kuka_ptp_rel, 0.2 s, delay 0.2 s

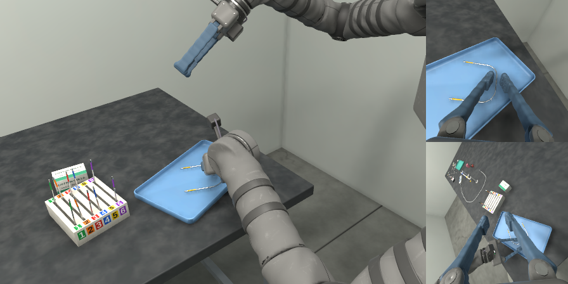R joints 41 62 -26 124 -133 80 28, 567 -254 281, 64 42 -64, 11 -88 -47, 40. L joints 37 4 -60 90 -155 64 -27, 496 -226 26, 24 -73 -64, -95 -32 0, 16. Camera 358 544 585, 16 -84 -53, -99 -15 -6

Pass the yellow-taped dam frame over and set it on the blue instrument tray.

L: PTP_REL {A1 1.91, A2 2.55, A3 0.43, A4 5.78, A5 -0.17, A6 4.32, A7 1.89}
L: GRIP(50.0)
